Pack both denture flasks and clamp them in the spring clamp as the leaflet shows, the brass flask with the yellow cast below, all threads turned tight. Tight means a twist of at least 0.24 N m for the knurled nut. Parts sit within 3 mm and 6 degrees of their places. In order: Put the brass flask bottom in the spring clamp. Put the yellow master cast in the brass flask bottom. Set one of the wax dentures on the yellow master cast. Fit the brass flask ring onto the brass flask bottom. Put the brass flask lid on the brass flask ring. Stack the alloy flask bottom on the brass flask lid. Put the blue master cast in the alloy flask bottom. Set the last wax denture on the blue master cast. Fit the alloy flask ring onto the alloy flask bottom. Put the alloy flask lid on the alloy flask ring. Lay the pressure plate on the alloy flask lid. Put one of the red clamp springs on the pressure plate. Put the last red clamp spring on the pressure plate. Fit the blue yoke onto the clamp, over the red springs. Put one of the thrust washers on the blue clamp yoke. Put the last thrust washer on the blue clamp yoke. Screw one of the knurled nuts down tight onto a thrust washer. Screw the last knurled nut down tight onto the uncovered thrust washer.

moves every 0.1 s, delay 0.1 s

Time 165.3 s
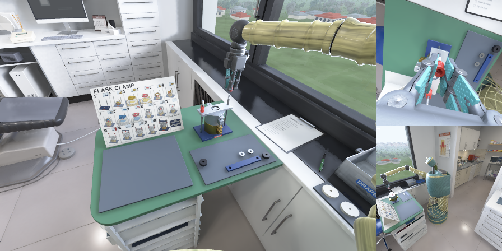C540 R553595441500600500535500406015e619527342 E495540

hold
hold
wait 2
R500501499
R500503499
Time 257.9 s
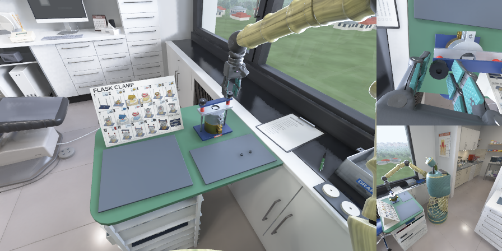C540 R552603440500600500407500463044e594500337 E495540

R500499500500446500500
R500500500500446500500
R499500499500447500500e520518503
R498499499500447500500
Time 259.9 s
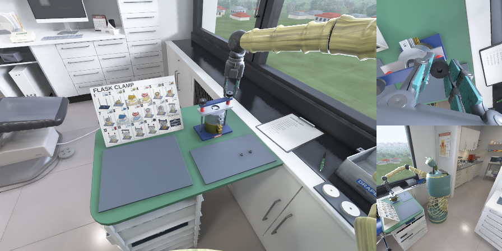C540 R552603441499600500593501462031e614519341 E495540

R499500499500552500493
R499500499500552500504e489486498
R499500499500551500500
R499500498500551500500
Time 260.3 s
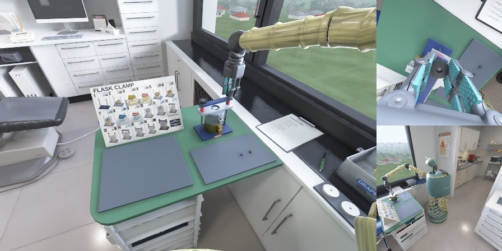C540 R552603441500600501538501408031e609513340 E495540

R499500498500552500500e487485497
R499500498500552500500
R500500498499552500500
R499500498499552500500e482485498
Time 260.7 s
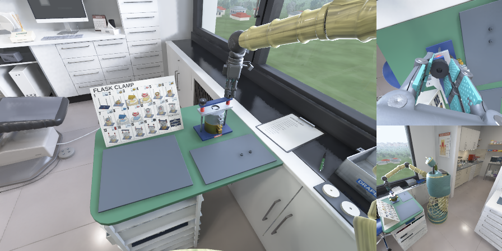C540 R552603441499600501460500408031e602506338 E495540

R499500498500551500500
R499500498499551500500
R499500498499552500500e477485498
R499500498499551500500
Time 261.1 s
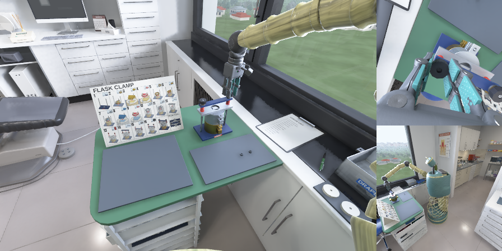C540 R552603441500600501404500473031e593499337 E495540

R500501498499551500500
R499501498499551500500e474487498
R499501498499552500500
R500501498499551500500
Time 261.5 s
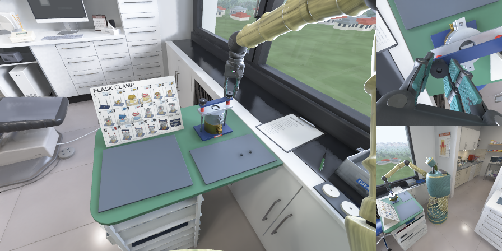C540 R552603441499600501408499540031e581493336 E495540

R500501498499552500500e469489498
R500501498500552500500
R500501498499551499500e467492498
R500501498499551499500
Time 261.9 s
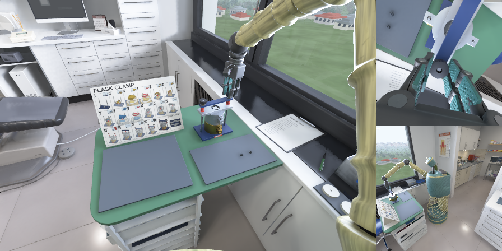C540 R552603441499600501465499594031e567489335 E495540

R500501498499551500500
R500501498499551500500
R500501498499551499500e465500500
R500501498499551499500
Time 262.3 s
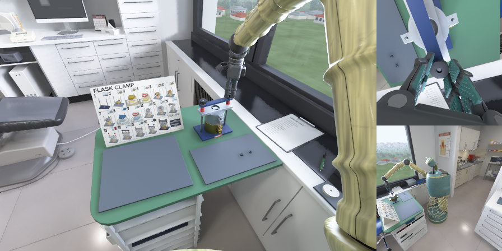C540 R552603441499600501550500587031e553487335 E495540

R500501498499552499500
R500501498499552500500
R500501498499548500500e470506501
R501501498499529500500
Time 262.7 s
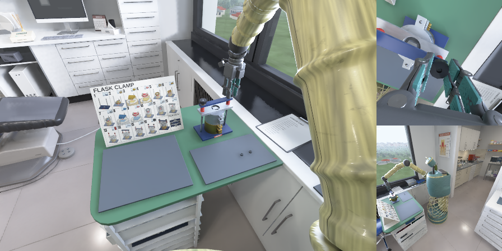C540 R552603441499600501594500535031e538489335 E495540

R501501498499510500500
hold
hold
R500500500500500500500
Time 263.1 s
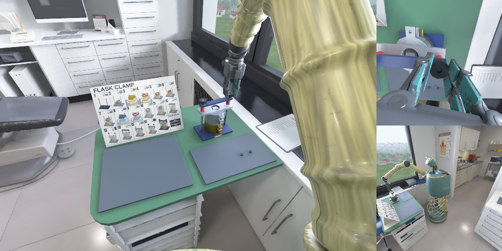C540 R552603441499600501598500517031e536489335 E495540

hold
hold
hold
R500500500500500500500
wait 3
R500500500500499500513
R500500499499493500500
R501501498499485500500
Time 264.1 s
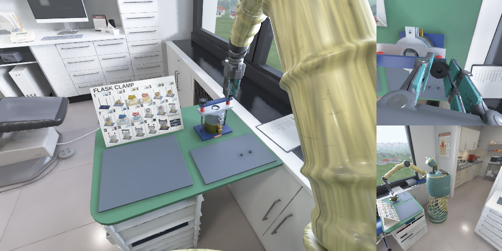C540 R552603441499600501598500521042e537489335 E495540

R501501498500469500500
R500500499500454500500
R499499500500447500500e536496500
R500499500500446500500
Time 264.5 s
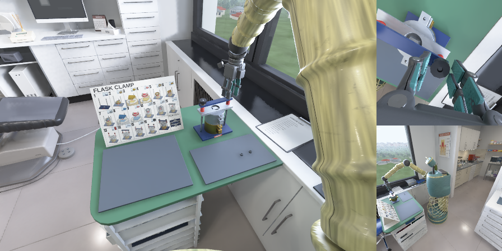C540 R552603440500600500566500575044e548488335 E495540

R500499500500446500500
R499500500500446500500e538502501
R499500500500446500500
R500500500500447501500
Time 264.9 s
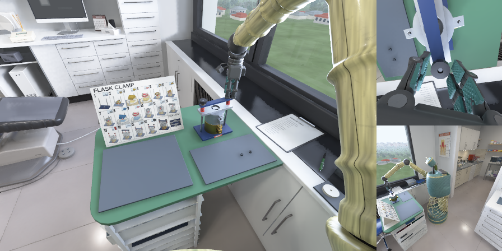C540 R552603440500600501489499599044e564488335 E495540

R499500499500446500500
R499500499500447500500e535510502
R499499500500446500500
R501499501500447500500
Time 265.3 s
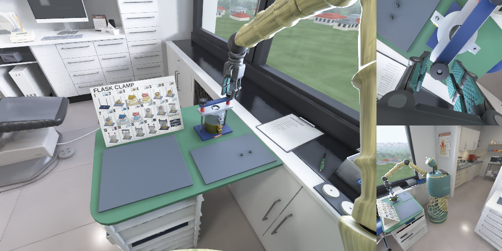C540 R552603440500600501419499559044e579492336 E495540

R500500500500446500500e532514503
R499500499500446500500
R500500499500447500500
R499500500500447500500e527518503
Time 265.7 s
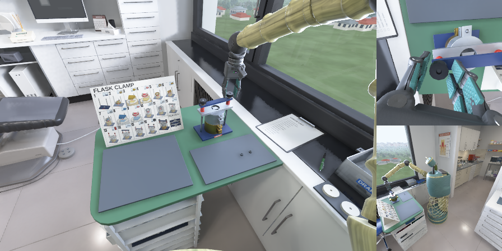C540 R552603440500600501402500480044e592498337 E495540

R499500500499447500500
R500500500500446500500
R499499500500446500500
R499500499500446500500e521518503
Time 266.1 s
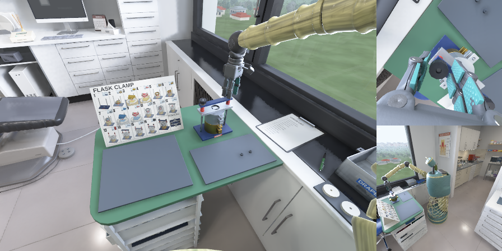C540 R552603440500600500449500414044e601505338 E495540

R499500500500446500500
R500500500500445500500
R500499500500446500500e516518502
R499500499500447500500
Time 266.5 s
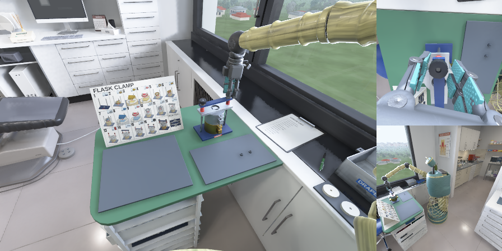C540 R552603440500600500529500404044e609513340 E495540

R500500500500447500500
R499500500500448500500e512516503
R499500499500449500500
R499500500500450500500
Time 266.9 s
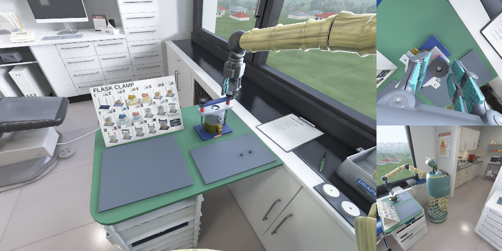C540 R552603440500600500589500455044e614520341 E495540

R500500500500466500500
hold
R499499499500498500500
hold
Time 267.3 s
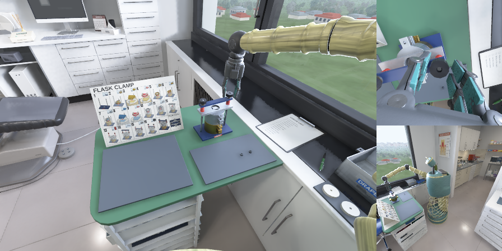C540 R552603440500600500599500484044e615522341 E495540

R499500500500501500482
R500500500500504500500
R500500500500508500500e501501500
R499500500500523500500
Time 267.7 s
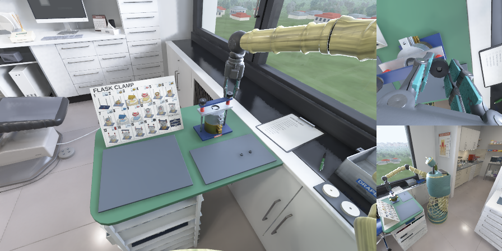C540 R552603440500600500598500478032e615522341 E495540

R499500500500540500500
R499500500500549500500e492488497
R500500500500552500490
R500500500500553500500
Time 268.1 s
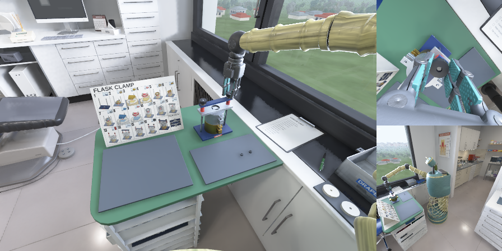C540 R552603440499600500560500420032e612516340 E495540

R500500499500554500500e489485497
R500500499500554500500
R501500499500554500500
R501500499500553499500e485484497
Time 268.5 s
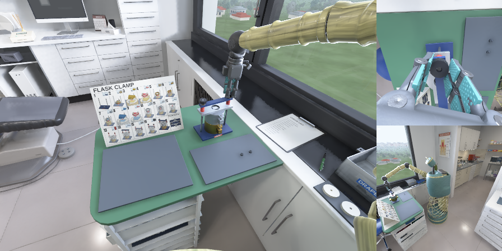C540 R552603441499600500482500402032e605509339 E495540

R501500498500553499500
R501500498499554500500
R501500498499554499500e478483498
R500500497499553499500
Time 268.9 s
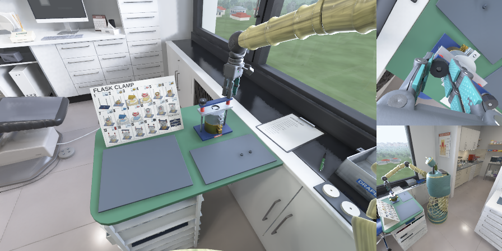C540 R552603441499600501416500446032e598502338 E495540

R501500497499554500500
R500500497499553500500e475485498
R500500497498553500500
R500501496498553500500
